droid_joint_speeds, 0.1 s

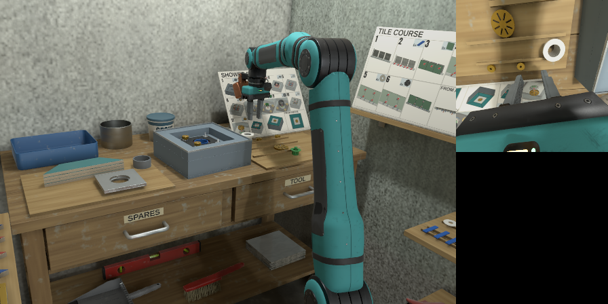R joints 18 15 85 0 80 -25, 772 -237 121, 0 0 -100, -12 99 0, 37. Camera -466 682 517, 79 -51 -34, -53 -85 3

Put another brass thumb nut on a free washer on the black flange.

[0.25, 0.16, -0.15, 0.00, -0.01, -1.65, 0.66]
